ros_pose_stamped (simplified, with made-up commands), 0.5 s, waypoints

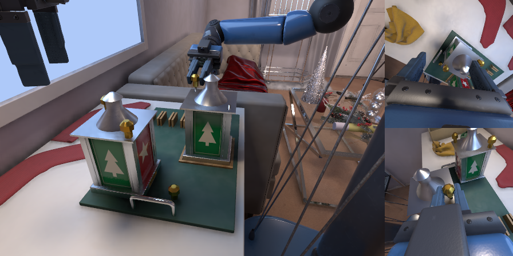R 396 -185 987, 35 84 -41, 92 -38 0, 25. L 630 73 1097, 3 -2 -100, 18 -98 3, 94. Base. Camera 439 402 1179, -5 -86 -51, -100 6 0
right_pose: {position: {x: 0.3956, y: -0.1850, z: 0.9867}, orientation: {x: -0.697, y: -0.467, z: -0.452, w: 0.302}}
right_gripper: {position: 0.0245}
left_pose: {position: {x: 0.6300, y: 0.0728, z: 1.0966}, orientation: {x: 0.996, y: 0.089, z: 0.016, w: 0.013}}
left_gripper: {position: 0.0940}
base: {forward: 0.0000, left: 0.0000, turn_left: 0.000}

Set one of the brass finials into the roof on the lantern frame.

right_pose: {position: {x: 0.3959, y: -0.1860, z: 0.9770}, orientation: {x: -0.698, y: -0.467, z: -0.451, w: 0.302}}
right_gripper: {position: 0.0148}
left_pose: {position: {x: 0.6301, y: 0.0728, z: 1.0965}, orientation: {x: 0.996, y: 0.089, z: 0.016, w: 0.013}}
